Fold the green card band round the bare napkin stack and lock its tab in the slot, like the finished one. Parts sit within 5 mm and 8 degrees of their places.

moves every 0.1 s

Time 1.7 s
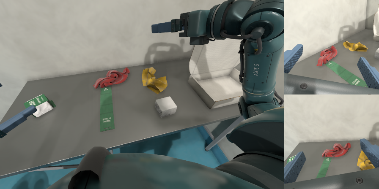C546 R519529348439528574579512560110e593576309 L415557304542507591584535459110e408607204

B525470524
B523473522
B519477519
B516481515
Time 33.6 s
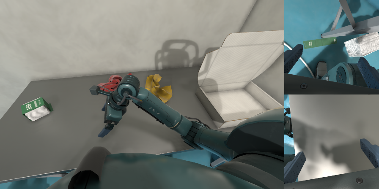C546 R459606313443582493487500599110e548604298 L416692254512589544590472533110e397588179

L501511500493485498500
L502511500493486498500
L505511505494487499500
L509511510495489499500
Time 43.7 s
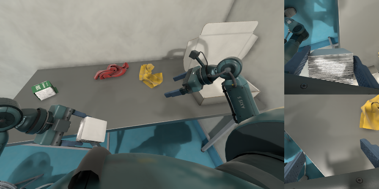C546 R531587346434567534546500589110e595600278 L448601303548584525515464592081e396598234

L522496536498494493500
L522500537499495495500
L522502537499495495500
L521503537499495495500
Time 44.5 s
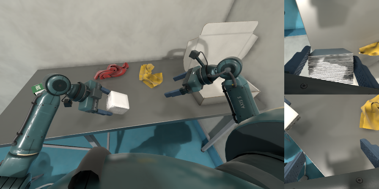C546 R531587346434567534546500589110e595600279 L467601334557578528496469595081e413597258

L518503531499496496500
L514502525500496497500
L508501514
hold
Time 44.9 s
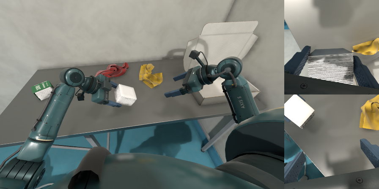C546 R530587346434567534546500589110e595600278 L473602345559575529490471595081e419595265

hold
hold
hold
L500508503499502496500
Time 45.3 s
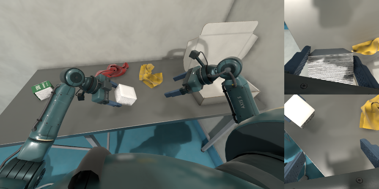C546 R531587346434567534546500589110e595600278 L473602345559575530490470595081e419595265

L500517505498504493500
L501522506498506491500
L501523506498506490500
L501523507498506490500
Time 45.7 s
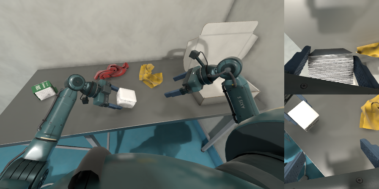C546 R531587346434567534546500589110e595600279 L473612347571567521495475597081e420596264

L500523506498505491500
L500521505499504494500
L500518503500502497500
L500514501500501499500
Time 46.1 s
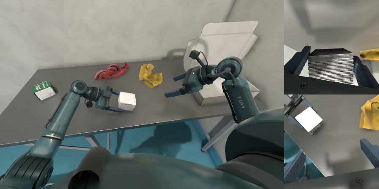C546 R531587346434567534546500589110e595600278 L473620349577561517498476597081e423596266

L500512500
L500507500
hold
hold
hold
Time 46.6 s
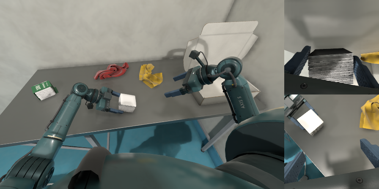C546 R531587346434567534546500589110e595600278 L473623349577561516498476597081e424596266

L500501500500500500526
L500503500
hold
hold
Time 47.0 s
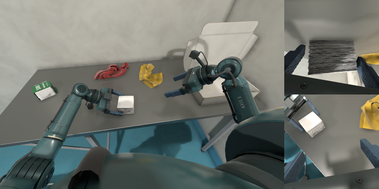C546 R531587346434567534546500589110e595600278 L473624349577561516498476597105e424596265

hold
hold
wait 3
L493489499500500500476
L487478497
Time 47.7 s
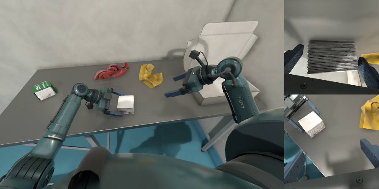C546 R530587346434567534546500589110e595600278 L472622349577561516498477597106e423596265

L482470496
L480470494500500501500
L475475487500502505500
L470484478500505509500
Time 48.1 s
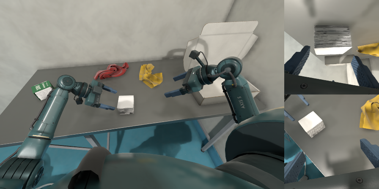C546 R531587346434567534546500589110e595600278 L463610346575564516499476597083e416594264

L467494471500507513500e478498488
L465501467500508517500
L465505465500508518500
L464506464500508518500
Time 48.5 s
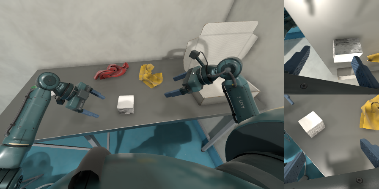C546 R531587346434567534546500589110e595600278 L449609332560579509515477596083e406593258

L464506464500509518500e464486479
L464505464500509518500e457477478
L463504465500508518500e461476477
L463504465499508518500e466476476
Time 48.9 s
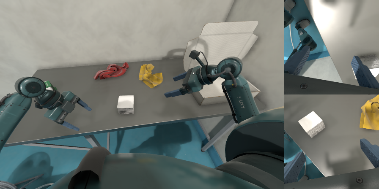C546 R531587346434567534546500589110e595600278 L434611317538593504531483593083e390586248

L464504465499509518500e471478476
L464504465500509518500
L465508463501509517500
L468512461502510516500
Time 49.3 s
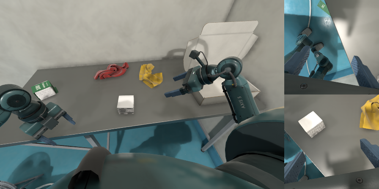C546 R531587346434567534546500589110e595600279 L420613304515599501545492589083e379578236

L472519459503512514500
L478525459504513512500
L484530458505514509500
L488533459506515507500e493481450
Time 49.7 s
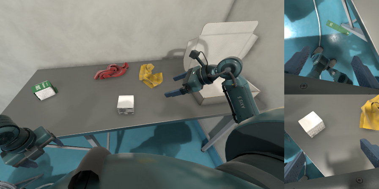C546 R531587346434567534546500589110e595600279 L409624284495600507563498578083e373571216

L490534460506515506500
L491535461506514506500
L492535461506514505500
L493535462506514505500
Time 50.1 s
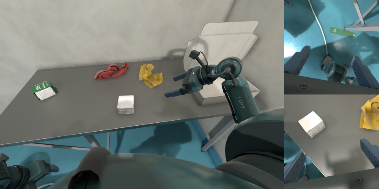C546 R531587346434567534546500589110e595600278 L405639267489598517578498562083e371560199

L494536462505513505500
L495537462505511504500
L495538463504510503500
L497539464503509502500
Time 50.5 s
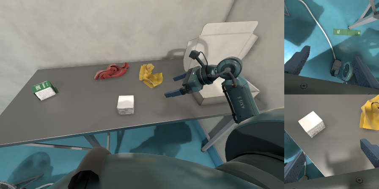C546 R531587346434567534546500589110e595600278 L402655251486596526588500548083e371554193

L498540465503508502500
L499540465503506501500
L500541466502506501500
L501542467501505501500
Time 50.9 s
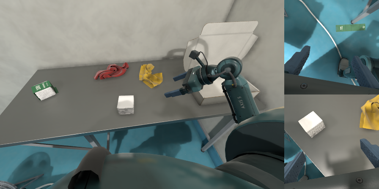C546 R531587346434567534546500589110e595600278 L402672236488594531592500538083e374560189

L501542467501505501500
L500542467502505501500
L500541467502505500500
L501541467501505500500
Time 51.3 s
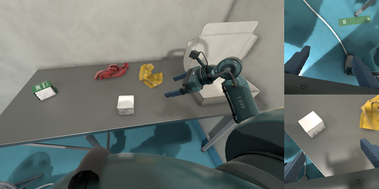C546 R531587346434567534546500589110e595600278 L402691222489593534595499531083e381572184

L501542467501505501500
L500541467501505501500
L500533473501504501500
L500524480501503501500
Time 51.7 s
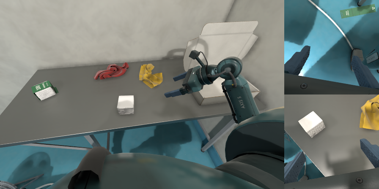C546 R531587346434567534546500589110e595600279 L403706209491593536597500525083e393583178

L500512489
L499504497500501500500
hold
L500500501
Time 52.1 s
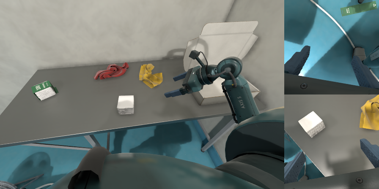C546 R531587346434567534546500589110e595600278 L403710206491593537597500523083e395586177

hold
B500501495
B500502486
B499504475
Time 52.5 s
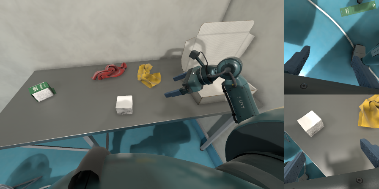C546 R531587346434567534546500589110e595600278 L403710206491593537597500523083e395586177

B499505465
B499506455
B499508447
B499509439
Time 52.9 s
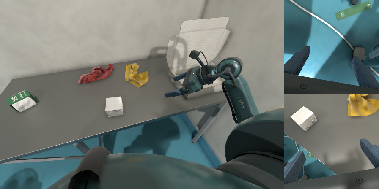C546 R530587346434567534546500589110e594600281 L403710206491593536597500523083e397586175

B498510432
B498511427
B498512423
B499512420
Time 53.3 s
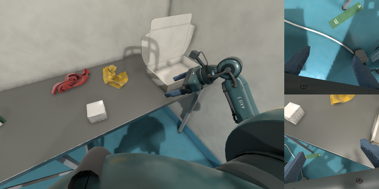C546 R531587346434567534546500589110e594600282 L403710206491593537597500523083e397586175

B499512419
B499512418
B498512420
R500500500 B498511422
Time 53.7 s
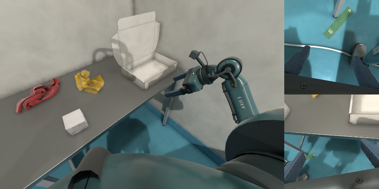C546 R531587346434567534546500589110e594600282 L403710206491593536597500523083e397586175

B498511425
B499510431
B499509437
B499508444
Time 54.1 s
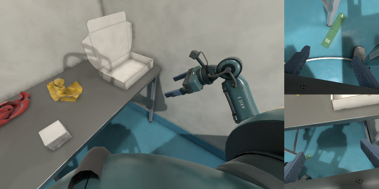C546 R531587346434567534546500589110e594600281 L403710206491593536597500523083e397586175

B499507452
B499506462
B499504472
B499503482
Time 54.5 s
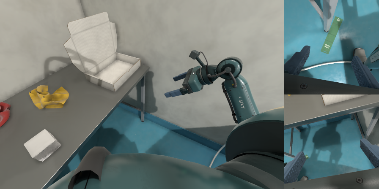C546 R531587346434567534546500589110e595600279 L403710206491593536597500523083e396586177

B500501492
hold
hold
hold
hold
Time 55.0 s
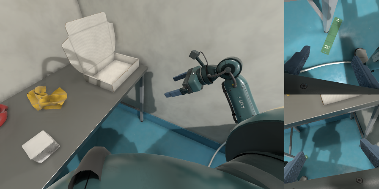C546 R531587346434567534546500589110e595600278 L403710206491593537597500523083e395586177

hold
Le493500509
Le489501516
Le489501518
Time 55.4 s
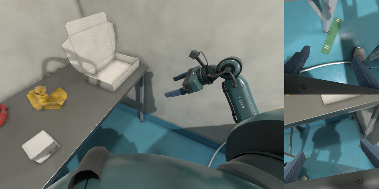C546 R531587346434567534546500589110e595600279 L403710206491593537597500523083e393586181

Le491501517
Le491502517
L499500499e492502516
Le493502516
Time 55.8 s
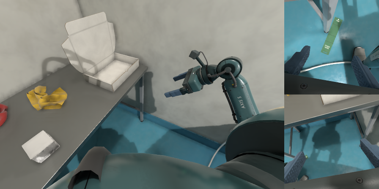C546 R531587346434567534546500589110e595600278 L403710206491593537597500523083e389586188

Le495502517
Le495503518
Le496504518
Le496504518
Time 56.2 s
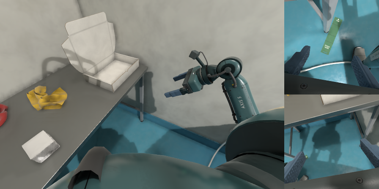C546 R531587346434567534546500589110e595600278 L403710206491593537597500523083e387588195

Le497504518
Le498504519
L500500499e499504519
Le500505520
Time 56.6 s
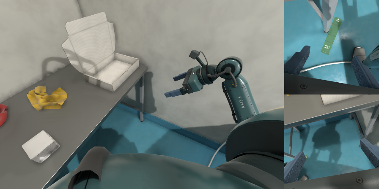C546 R531587346434567534546500589110e595600279 L403710205492593537597500523083e386589203

Le501505520
Le503506521
Le503505517
hold
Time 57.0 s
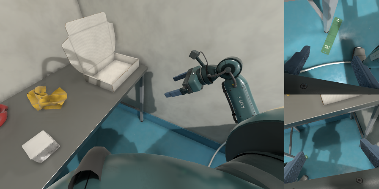C546 R531587346434567534546500589110e595600278 L403710206492593537597500523083e387592211

L500500500
hold
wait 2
Le499499496
Le498496488
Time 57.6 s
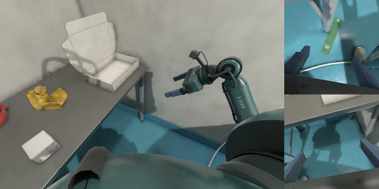C546 R531587346434567534546500589110e595600278 L403710206492593537597500523083e387592211

Le498494481
Le498494479
Le499495480
Le500495481
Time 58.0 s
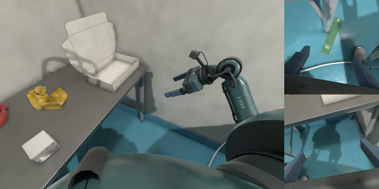C546 R531587346434567534546500589110e595600278 L403710206491593537597500523083e386589203

L501500500e502496481
Le502496482
Le503496482
Le504497482
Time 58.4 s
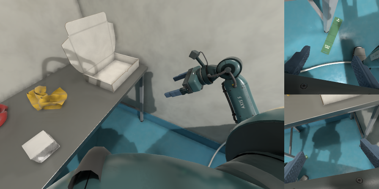C546 R531587346434567534546500589110e595600278 L403710206491593537597500523083e387588195

L500500500e504497483
Le505497483
L501500501e506497483
Le507498484
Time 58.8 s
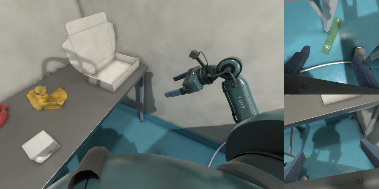C546 R531587346434567534546500589110e595600278 L403710206491593536597500523083e389586188

Le508498484
Le508498484
Le508499485
hold
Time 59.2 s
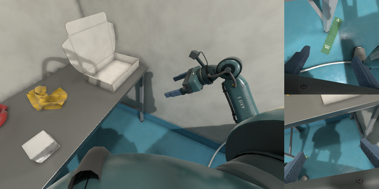C546 R531587346434567534546500589110e595600278 L403710206491593536597500523083e392586181

hold
hold
L500506503497502499500
L500512504494504499500
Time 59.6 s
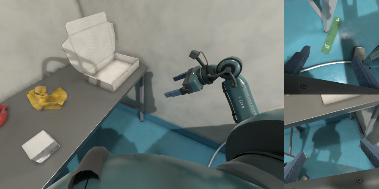C546 R531587346434567534546500589110e595600279 L403711206492593535598500522083e393586181

L499516505492506499500
L499517505491506499500
L500517506490506499500
L501517505490506498500
